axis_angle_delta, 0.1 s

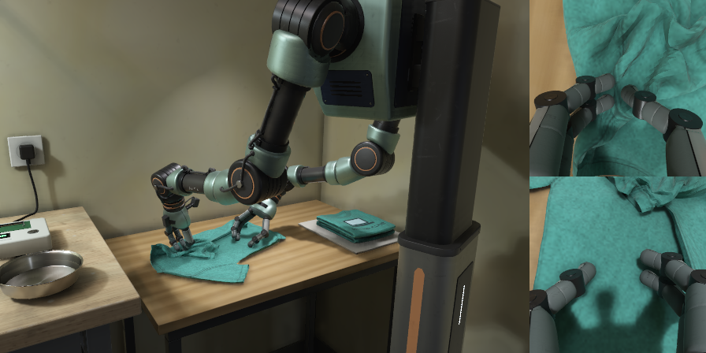R 469 -23 20, 10 69 -72, 99 1 14, 43, tips 0 -31 145, 12 30 146, -12 30 146. L 552 151 28, 19 -29 -94, -98 -1 -19, 5, tips 0 12 145, 12 -11 147, -12 -10 147. Base. Camera -364 858 520, 63 -74 -24, -76 -65 1

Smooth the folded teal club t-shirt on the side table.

right position: 0.0 -0.1 -0.2; rotation: -0.95 -0.26 0.15 0.3; gripper: 4.4; thumb: 0.0 0.0 0.0; index: 0.0 0.0 0.0; middle: 0.0 0.0 0.0
left position: 0.8 0.2 -0.3; rotation: 0.68 -0.64 0.37 0.1; gripper: 0.6; thumb: 0.0 0.0 0.0; index: 0.0 0.0 0.0; middle: 0.0 0.0 0.0
base: 0.0 0.0 0.0
